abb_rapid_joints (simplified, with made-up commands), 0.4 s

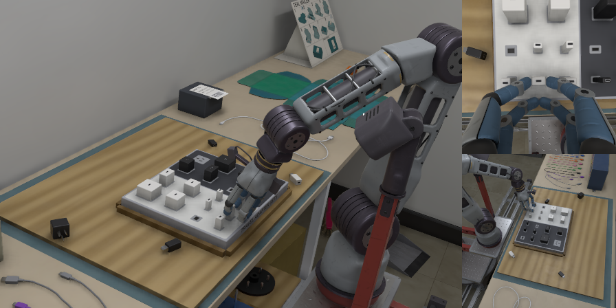R joints -46 -18 141 -20 47 148, 571 171 74, 33 -2 -94, 0 -100 2, 21, tips 19 -18 146, 18 18 146, -18 7 143, -18 -7 143. Torso joints 243. Base. Camera 109 1214 789, 39 -81 -45, -87 -48 11
MoveAbsJ [-46.3,-18.2,140.6,-20.2,46.8,148.4], v10, fine, tool0;
g_MoveTo 20.7;
Set_thumb [18.8,-18.3,145.9];
Set_index [18.4,18.4,146.0];
Set_middle [-18.4,6.7,142.8];
Set_ring [-18.4,-7.4,142.9];
Set_torso [242.9];
Set_base [0.0,0.0,0.0];

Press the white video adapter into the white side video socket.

MoveAbsJ [-36.6,-14.2,131.2,-3.6,59.2,128.0], v200, fine, tool0;
g_MoveTo 0.0;
Set_thumb [18.8,0.4,138.0];
Set_index [18.4,-9.2,133.8];
Set_middle [-18.4,-12.8,132.7];
Set_ring [-18.4,12.3,132.8];
Set_base [0.1,-0.1,0.0];
